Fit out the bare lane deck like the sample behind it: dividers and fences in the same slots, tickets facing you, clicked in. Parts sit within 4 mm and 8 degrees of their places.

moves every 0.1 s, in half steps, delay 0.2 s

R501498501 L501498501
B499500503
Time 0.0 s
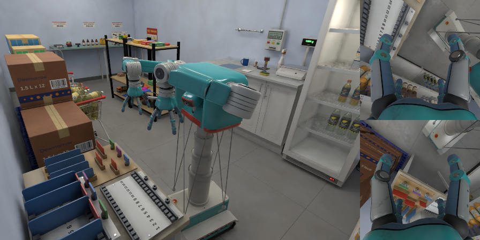C526 R444618508500600500548500412126t500427623i572500623m500572623r428500623e425574577 L490604436500600500452500588126t500573623i573500623m500427623r427500623e551561398

B497500509
B495500519
L507496501 B492500530
R506496500 B489501539
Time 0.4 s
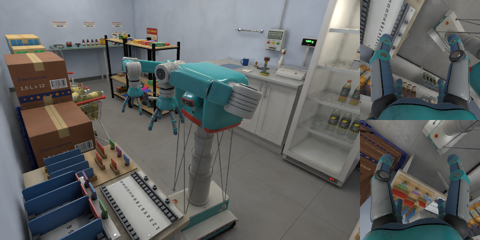C526 R445618508500600500550500413126t500427623i572500623m500572623r428500623e426574577 L492604435501600500451500587126t500573623i573500623m500427623r427500623e553561398

B486502546
B484503555
R500498500 B482504566
L503496500 B480506576
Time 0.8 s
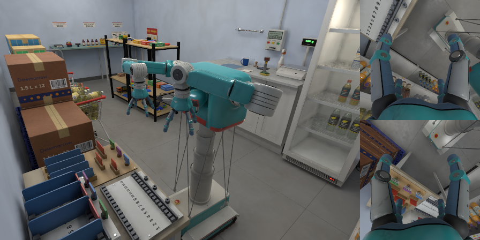C526 R453618501500600500559500419126t500427623i572500623m500572623r428500623e426574568 L508604434501600500442500581126t500573623i573500623m500427623r427500623e570561403

R501498499 B479507587
L503498500 B478508597
B477509604
B476511606
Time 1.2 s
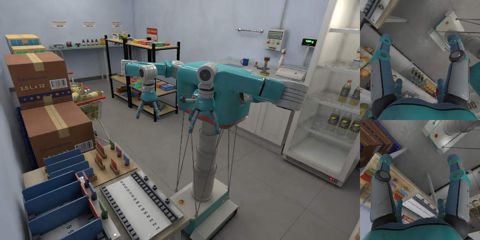C526 R466618492500600500571500430126t500427623i572500623m500572623r428500623e428574555 L532603436500600500429500570126t500573623i573500623m500427623r427500623e597561415

B476514607
R500498500 B477516606
L501498499500498500500 B478518605
B480520602
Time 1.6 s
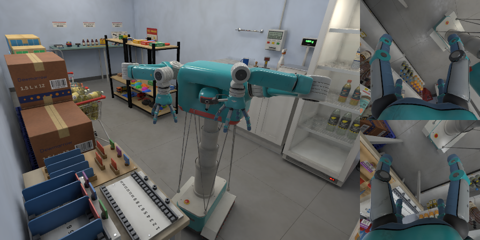C526 R486618483500600500586500449126t500427623i572500623m500572623r428500623e434574535 L563604444500600501414500552126t500573623i573500623m500427623r427500623e631561438

B482522599
B484524594
L499498499 B486526588
B488527582
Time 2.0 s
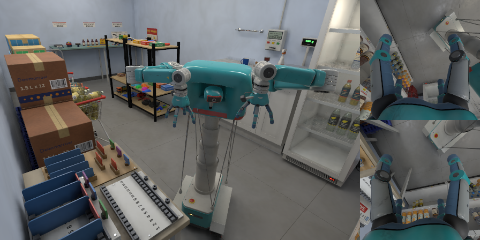C526 R506618478500600500595500468126t500427623i572500623m500572623r428500623e444574518 L590604456500600501405500531126t500573623i573500623m500427623r427500623e658561466

B490529574
B492530565
L499498499 B494532555
R499498501 L497498500500502500500 B496533542
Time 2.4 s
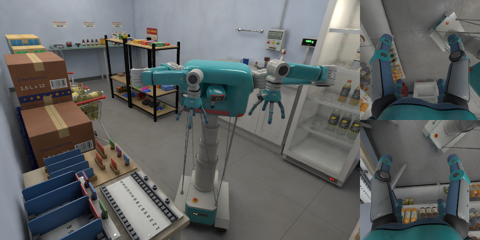C526 R520618476500600500599500483126t500427623i572500623m500572623r428500623e454574505 L606604467500600501401500516126t500573623i573500623m500427623r427500623e672561489

L499498499 B499534525
R497498500 B504536510
B513536493
L498500496 B525536472
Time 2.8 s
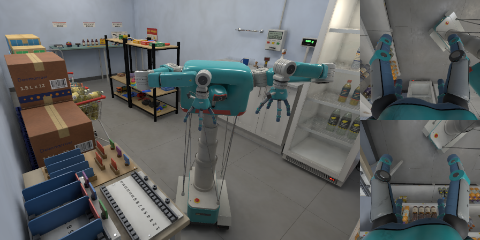C526 R529618473500600500600500493126t500427623i572500623m500572623r428500623e461574495 L615604473500600501400500508126t500573623i573500623m500427623r427500623e680561503

R496500496 B535535463
B543534455
L499498501 B551532451
R500496503 B557529449
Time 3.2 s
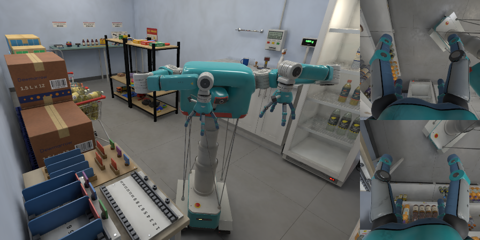C526 R529618460500600500600500494126t500427623i572500623m500572623r428500623e462574483 L615604460500600501400500506126t500573623i573500623m500427623r427500623e680561495

L499498499 B562527446
B565525445
R497498500 B564522445
B561520447
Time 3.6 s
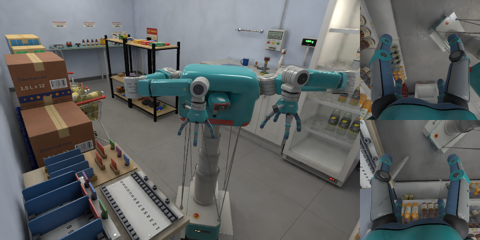C526 R520618437500600500599500487126t500427623i572500623m500572623r428500623e455574465 L606604431500600501401500513126t500573623i573500623m500427623r427500623e674561463

R500496506 B558518450
L500496506 B552516453
B543515456
B533513460
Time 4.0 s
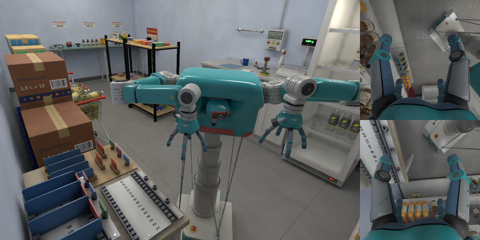C526 R510618415500600500598500480126t500427623i572500623m500572623r428500623e446574447 L595604402500600501402500520126t500573623i573500623m500427623r427500623e665561428

B523513464
hold
hold
hold
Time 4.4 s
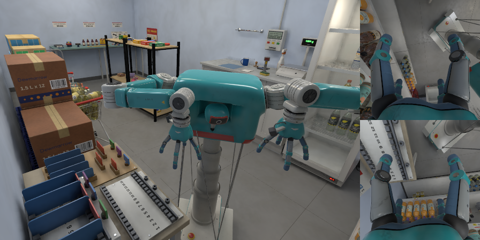C526 R504618405500600500597500475126t500427623i572500623m500572623r428500623e441574438 L589604389500600501403500525126t500573623i573500623m500427623r427500623e659561410

hold
hold
hold
hold
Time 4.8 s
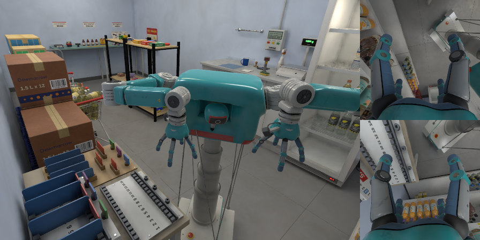C526 R501618407500600500596500472126t500427623i572500623m500572623r428500623e439574443 L585604388500600501404500528126t500573623i573500623m500427623r427500623e655561404

L502496504
hold
hold
R489498506t500503500i497500500m500497500r503500500 B500500500
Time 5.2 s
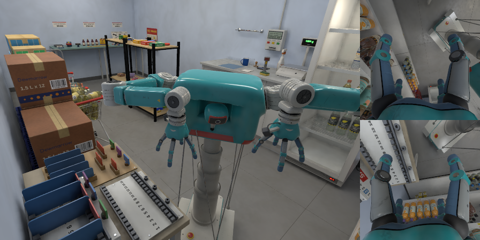C526 R501618407500600500596500472126t500427623i572500623m500572623r428500623e439574443 L585604388500600501404500528126t500573623i573500623m500427623r427500623e655561404

R475500509500498500500t500512500i489500500m500489500r511500500
R451504514i488500500m500488500r512500500
R427508516500496500500t500510499i489500499m500489499r511500499
R409510521500496500500t500507499i490500499m500490499r510500499
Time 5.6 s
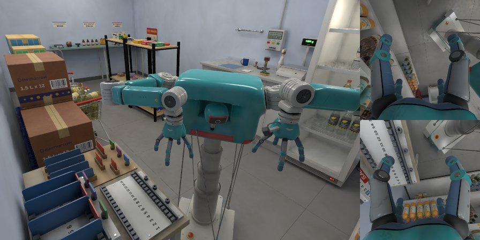C526 R497618409500600500596500473118t500434624i566500624m500566624r434500624e437574445 L585603389500600501404500528126t500573623i573500623m500427623r427500623e655561404

R399510525500494500500t500506500i489500500m500489500r511500500
R395512527500494500500t500505500i488500500m500488500r512500500
R395512527500494500500t500505500i488500500m500488500r512500500
R395512527500494500500t500507500i488500500m500488500r512500500
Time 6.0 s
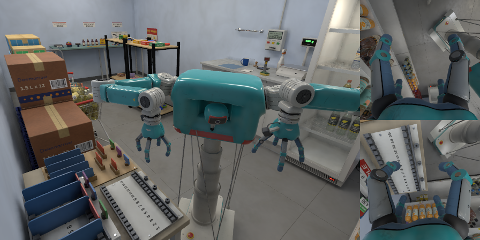C526 R476621413500600500597500476096t500444623i553500623m500553623r447500623e423576457 L585604388500600501404500528126t500573623i573500623m500427623r427500623e655561404

R396512525500496500500t500508500i488500500m500488500r512500500e457490583
R396512525499496501500t500509500i488500500m500488500r512500500
R394512524499494501500t500509500i488500500m500488500r512500500
R393514520500494500500t500510500i488500500m500488500r512500500
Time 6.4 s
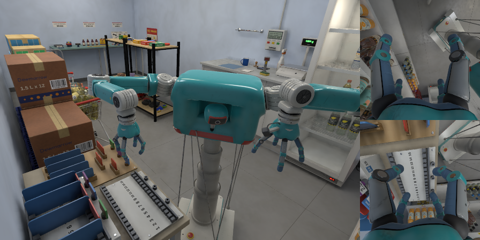C526 R452625419500600500598500480075t500452623i540500623m500540623r460500623e412576475 L585604388500600501404500528126t500573623i573500623m500427623r427500623e655561404

R394516513500494500500t500512500i488500500m500488500r512500500
R397520498500494500500t500512500i488500500m500488500r512500500
R398526483500494500500t500512500i492500500m500492500r508500500
R399530470t500512500i494500500m500494500r506500500
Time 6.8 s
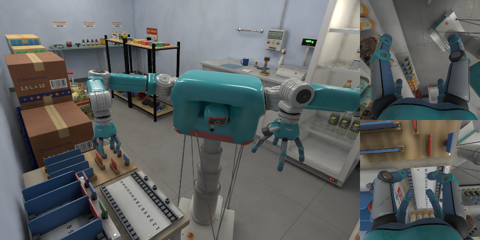C526 R429629422500600500599499485049t500464623i526500623m500526623r474500623e407576490 L585603388500600501404500528126t500573623i573500623m500427623r427500623e655562404

R406532463500494503500t500512500i496500500m500496500r504500500
R420530460t500505499i491500497m500491497r509500497
R434524462499496501500t500517491i472500484m500472484r528500484
R455516471t500503499i496500498m500496498r504500498e509508467
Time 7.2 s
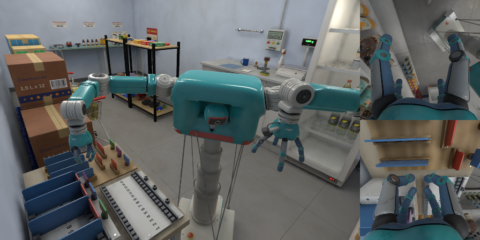C526 R407636415500600500599500489027t500479623i519500623m500519623r481500623e407580488 L585604388500600501404500528126t500573623i573500623m500427623r427500623e655562404

R473510482499498501500t500513494i485500491m500485491r515500491
R488502492t500494505i512500506m500511505r488500506
Rt500495504i510500505r490500505
R501496501500500500500t500493504
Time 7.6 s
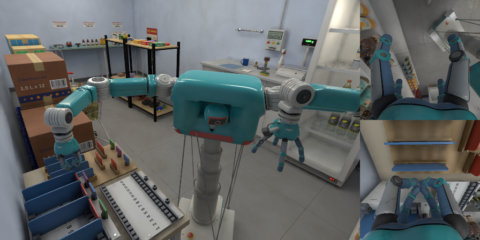C526 R398639410500600500600500490009t500487620i508500618m500508619r492500618e409583481 L585604388500600501404500528126t500573623i573500623m500427623r427500623e655562404

Rm500505502
hold
hold
hold
hold
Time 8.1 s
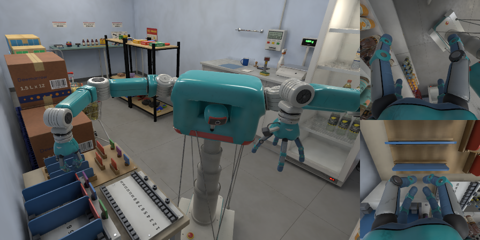C526 R398640409500600500600500491022t500482623i517500623m500517623r483500623e409583481 L585604388500600501404500528126t500573623i573500623m500427623r427500623e655562404

R500496503
R500494503
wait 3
R497506506
R496518510
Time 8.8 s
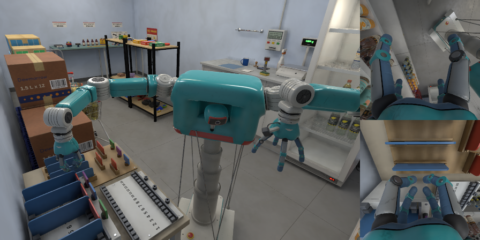C526 R398639409500600500600500491022t500482623i517500623m500517623r483500623e409583481 L585604388500600501404500528126t500573623i573500623m500427623r427500623e655562404

R492534514
R490544516500498500500
R495544511
R497538506t500504500i496500500m500496500r504500500
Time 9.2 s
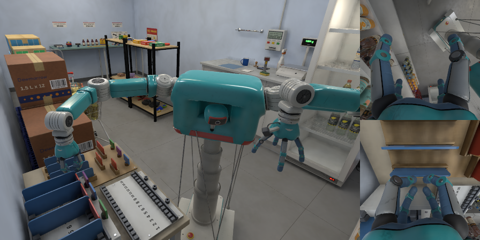C526 R397645412500600500600500491022t500482623i517500623m500517623r483500623e408584482 L585604388500600501404500528126t500573623i573500623m500427623r427500623e655562404

R500530503i495500500r505500500
R500522503t500505500i495500500m500495500r505500500
R500510500t500505500i494500500m500495500r506500500
Rt500504500i494500500m500495500r506500500
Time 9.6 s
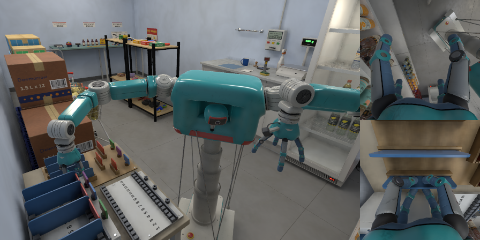C526 R396653413500600500600500492018t500485623i515500623m500515623r485500623e408588483 L585604388500600501404500528126t500573623i573500623m500427623r427500623e655562404

R501496501t500505500i494500500m500495500r506500500
Rt500503500i498500499m500495500r501500499
R501486501t500505497i490500494m500492495r510500494
R501476501t500514490i477500483m500478484r524500483
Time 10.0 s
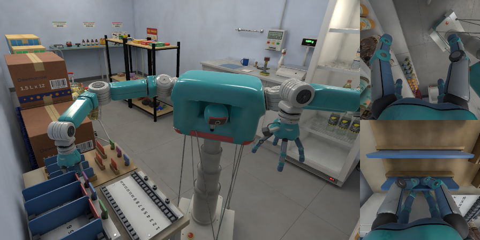C526 R396654412500600500600500491008t500489624i510500625m500511624r489500625e408589483 L585604388500600501404500528126t500573623i573500623m500427623r427500623e655562404

R500460503t500522483i467500472m500468472r534500472
R500444503t500523482i466500470m500468471r534500470
R507436504t500522483i467500471m500469472r533500471
R520434508t500521484
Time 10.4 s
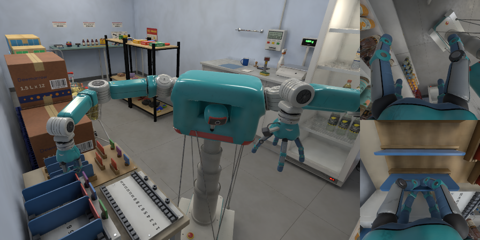C526 R396648413500600500600500491003t500492621i508500622m500508622r492500622e408587483 L585604388500600501404500528126t500573623i573500623m500427623r427500623e655562404

R540444519
R563460530e494468530
R580476538e492474537
R591488537
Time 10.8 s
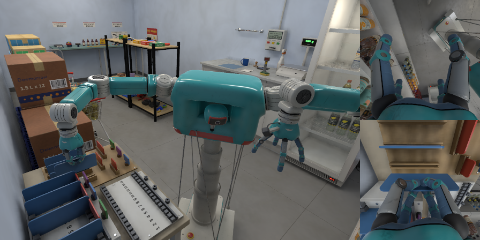C526 R401637414500600500600500491003t500492621i508500622m500508622r492500622e407581486 L585604388500600501404500528126t500573623i573500623m500427623r427500623e655562404

R598496524
R602500506
R600496479
R594496459
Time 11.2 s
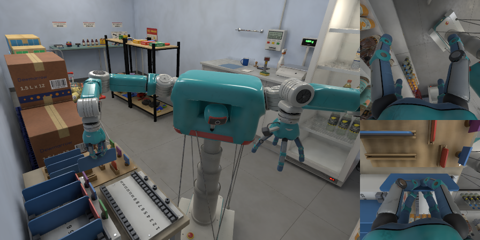C526 R423634421500600500600500491003t500492621i508500622m500508622r492500622e406578492 L585603388500600501404500528126t500573623i573500623m500427623r427500623e655562404

R586498444
R579498434e536512413
R575496427
R573496426
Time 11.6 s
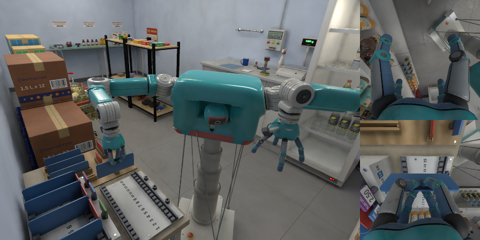C526 R443635411500600500600500491003t500492621i508500622m500508622r492500622e410581478 L585604388500600501404500529126t500573623i573500623m500427623r427500623e655562404

R570498426499502499500
R570498426
R570496426
R570496426
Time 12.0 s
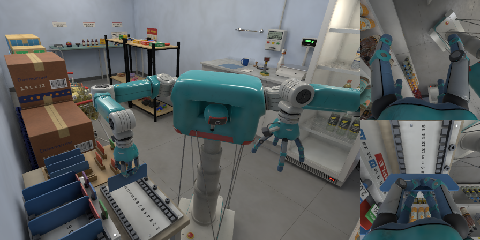C526 R459634394501600500600499490003t500492621i508500622m500508622r492500622e421584459 L585604388500600501404500528126t500573623i573500623m500427623r427500623e655562404

R568496429
R563500433
R551512446
R537526461
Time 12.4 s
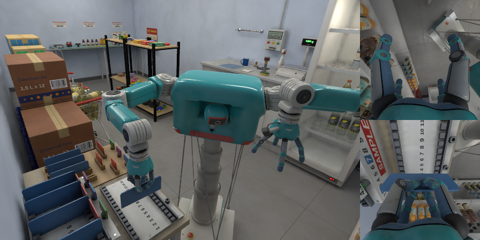C526 R474634377501600500600499490003t500492621i508500622m500508622r492500622e438585443 L585604388500600501404500528126t500573623i573500623m500427623r427500623e655562404

R523544475
R515554487
R508546494e515518493
R501526499
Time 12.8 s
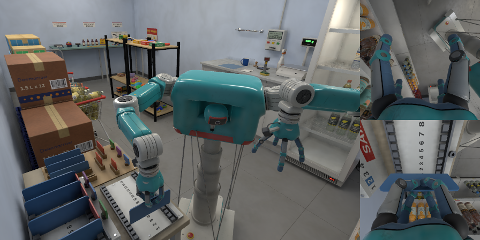C526 R482642369501600500600499490003t500492621i508500622m500508622r492500622e452588436 L585604388500600501404500528126t500573623i573500623m500427623r427500623e655562404

R501510501
R500502503
hold
hold
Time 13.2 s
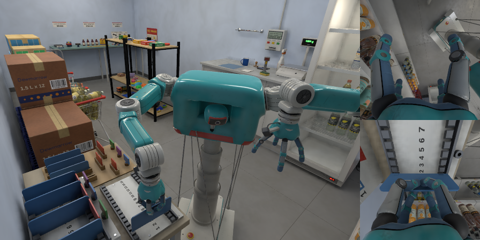C526 R482648369501600499600499491003t500492621i508500622m500508622r492500622e453591435 L585604388500600501404500528126t500573623i573500623m500427623r427500623e655562404

hold
R500498500501498499500
R500500500500498497500
R500502500500496497500
R500502500500496497500t500520485m500468471r532500472
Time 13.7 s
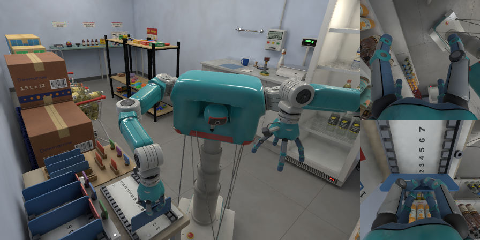C526 R482649368501600500600499491003t500492621i508500622m500508622r492500622e454591435 L585604388500600501404500528126t500573623i573500623m500427623r427500623e655562404

R500504500
R500506500
R500510503
R500512503
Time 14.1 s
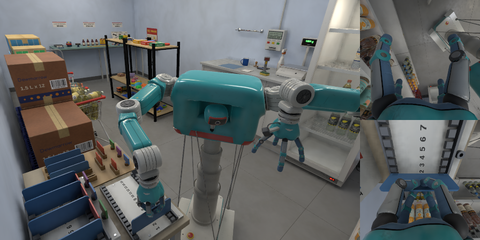C526 R482650368503600500600497493003t500492621i508500622m500508622r492500622e454592435 L585604388500600501404500528126t500573623i573500623m500427623r427500623e655562404

R501512501
R500514503
R500510503
R501504501
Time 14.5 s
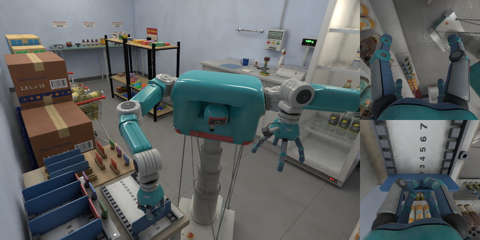C526 R482653368503600500600497493003t500492621i508500622m500508622r492500622e454594435 L585604388500600501404500528126t500573623i573500623m500427623r427500623e655562404

hold
R500500503
hold
hold
Rt500511493i481500488m500481487r519500488
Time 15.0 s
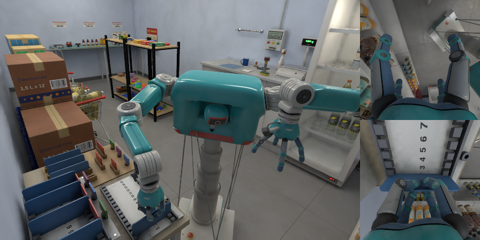C526 R482655368503600500600497493003t500492621i508500622m500508622r492500622e454594435 L585604388500600501404500528126t500573623i573500623m500427623r427500623e655562404

R500498503t500501500i499500500m500499500r501500500
Rt500498500i501500500m500501500r499500500
R500496500t500498500i503500500m500503500r497500500
R500486500t500497499i504500499m500503499r497500499
R500472503t500494500i507500500m500506500r493500500
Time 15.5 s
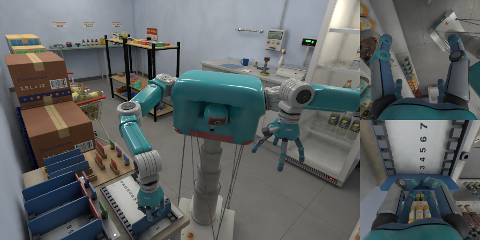C526 R482654368503600500600497493007t500490622i510500623m500510623r490500623e454594435 L585604388500600501404500528126t500573623i573500623m500427623r427500623e655562404

R499452504t500492500i508500500m500507500r492500500
R496440507t500494502i506500501m500506501r494500501
R482448522t500498501i503500500m500503500
R467466540m500501501
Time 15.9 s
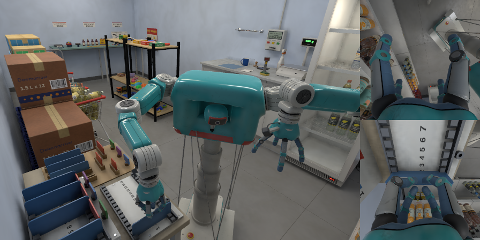C526 R482649368503600500600497493017t500485622i515500623m500515622r485500623e453592435 L585604388500600501404500528126t500573623i573500623m500427623r427500623e655562404

R446482559
R433492574e408494559
R428496581i500500501e408494570
R427498585501502501500e417492573
